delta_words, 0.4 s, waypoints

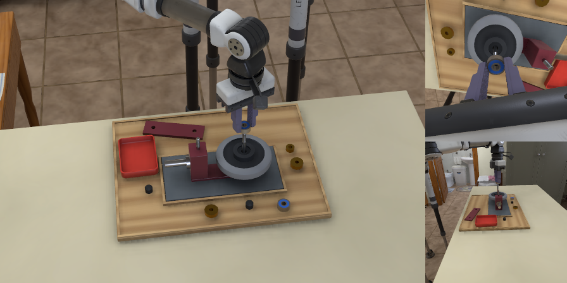R 55 1056 1053, 0 100 -1, -86 -1 -51, 25. Base. Camera 1227, -1 73 69, 100 1 0

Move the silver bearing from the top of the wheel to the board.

R right 70 down 89 away 106 tipright 1 close 25 B500500500
